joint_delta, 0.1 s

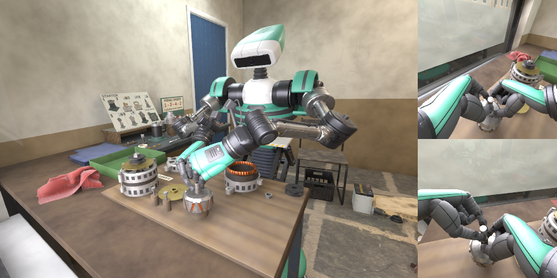R joints 66 20 -63 94 20 -74 105, 624 32 103, 29 51 -81, 87 -49 0, 4, tips 14 34 124, 16 60 125, 6 45 63, -10 43 56, -22 42 51. L joints 73 26 -51 65 94 -65 6, 631 40 141, -32 -55 -77, -87 50 0, 1, tips 14 -35 124, 16 -56 126, 7 -45 63, -10 -43 56, -22 -42 51. Torso joints 227. Base. Camera 1018 360 371, -79 -56 -25, -57 82 -5

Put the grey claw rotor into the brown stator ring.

R500503502508500497501496t506537481i507465481m500500500r500500500l500500500 L504503502506501496505499t507465482i508536478m500500500r500500500l500500500 B500500500
